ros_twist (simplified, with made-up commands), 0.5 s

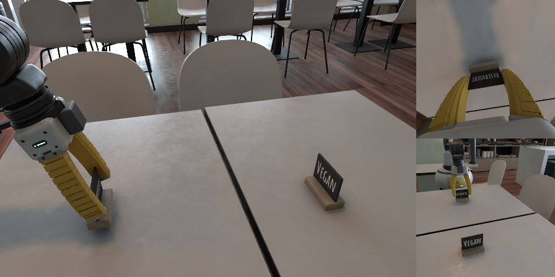R 494 -19 800, 29 -1 -96, 1 100 0, 73. Camera 601 -419 1149, 16 82 -55, 98 -21 -2

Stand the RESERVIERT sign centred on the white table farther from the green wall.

twist: {linear: {x: 0.001, y: 0.000, z: -0.021}, angular: {x: 0.00, y: 0.00, z: 0.00}}
gripper: {position: 0.110}
